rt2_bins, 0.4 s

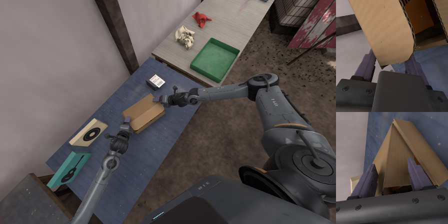R 549 -127 148, 58 52 -63, -23 -63 -74, 58. L 503 114 150, 72 -29 -63, -45 49 -74, 56. Base. Camera 208 -26 870, 30 -16 -94, -47 -88 0

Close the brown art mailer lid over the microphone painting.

0 127 127 123 108 117 142 106 127 129 123 151 123 114 105 128 128 128
